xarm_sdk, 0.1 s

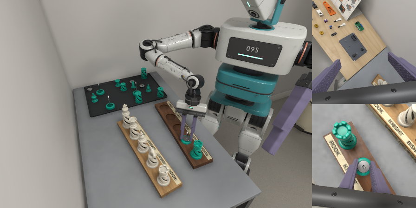R 443 -131 847, 36 10 -93, 27 -96 0, 31. L 701 186 1220, 55 -14 -82, 38 -83 40, 128. Camera 1008 80 1506, -65 -44 -62, -55 84 -1
right.set_servo_cartesian([443.5, -130.7, 847.0, 180.0, -21.9, 15.7])
right.set_gripper_position(206)
left.set_servo_cartesian([701.2, 186.2, 1220.4, 154.0, -24.0, 35.5])
left.set_gripper_position(850)

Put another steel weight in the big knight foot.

right.set_servo_cartesian([443.3, -131.0, 847.5, 180.0, -21.9, 15.6])
right.set_gripper_position(299)
left.set_servo_cartesian([701.2, 186.2, 1220.2, 154.0, -23.9, 35.5])
